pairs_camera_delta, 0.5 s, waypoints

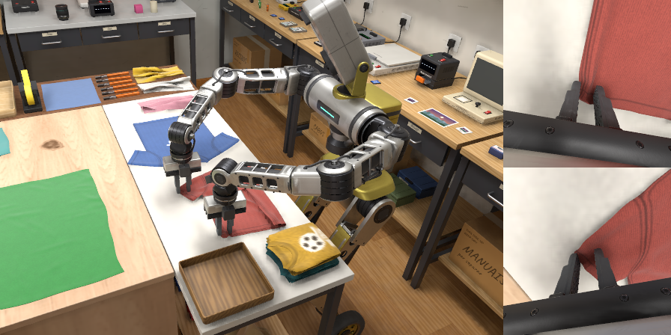R -222 68 1414, -5 81 58, 94 -16 31, 23. L -80 182 1269, -6 81 58, 94 -15 30, 21. Base. Camera 1767, 5 -81 -58

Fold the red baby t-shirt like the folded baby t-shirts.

R: position x=+5 y=+1 z=+4 rotation rx=+0.4 ry=+0.2 rz=-0.5 grip=-11 | L: position x=+5 y=+2 z=+3 rotation rx=+0.1 ry=+0.1 rz=-0.2 grip=-9 | base forward=+0 left=+0 turn_left=+0.0
